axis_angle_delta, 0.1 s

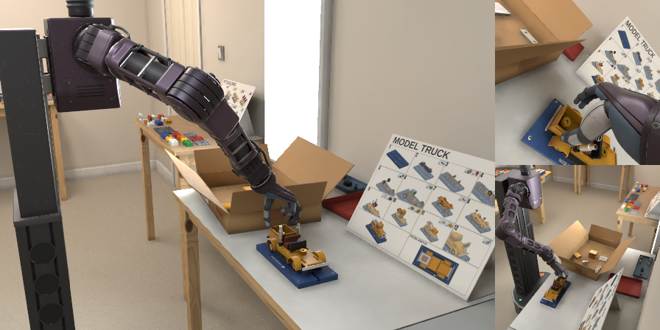R 450 -311 84, 1 -1 -100, 100 -1 1, 52, tips 13 7 104, 20 72 105, 5 71 105, -8 34 55, -18 33 50. Base. Camera -107 -1347 575, 39 88 -28, 91 -41 -1

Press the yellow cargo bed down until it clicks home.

position: 0.0 -0.5 -0.1; rotation: 0.57 0.82 0.01 0.7; gripper: 4.2; thumb: 0.0 0.6 0.0; index: 0.0 -0.4 0.0; middle: 0.0 -0.5 0.0; ring: 0.0 0.0 -0.1; little: 0.0 0.0 0.0
base: 0.0 0.0 0.0
